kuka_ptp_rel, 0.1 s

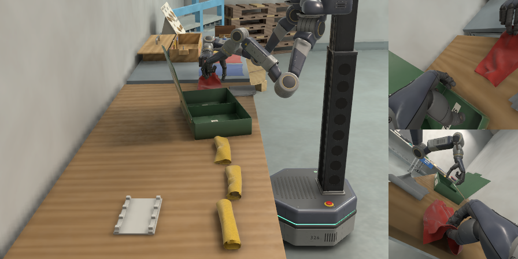R joints 10 43 3 57 66 -102 -84, 551 -103 895, 3 49 -87, 5 87 49, 0, tips 15 36 125, 24 51 126, 7 50 126, -10 41 62, -21 40 56. L joints 51 47 -54 108 43 -89 8, 513 213 967, 5 -2 -100, -95 31 -5, 64, tips 15 -7 125, 24 -86 125, 6 -86 125, -10 -40 66, -22 -39 59. Torso joints 565. Base. Camera 478 2236 1542, 6 -92 -38, -100 -5 -4

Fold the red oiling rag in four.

R: PTP_REL {A1 -0.79, A2 0.32, A3 -0.91, A4 2.11, A5 -1.48, A6 0.23, A7 2.57}
R: SET_thumb({thumb_x 0.0, thumb_y 1.2, thumb_z -1.0})
R: SET_index({index_x -0.1, index_y -0.5, index_z -1.0})
R: SET_middle({middle_x -0.7, middle_y -1.8, middle_z -1.1})
R: SET_ring({ring_x 0.1, ring_y -0.3, ring_z -1.0})
L: GRIP(64.0)
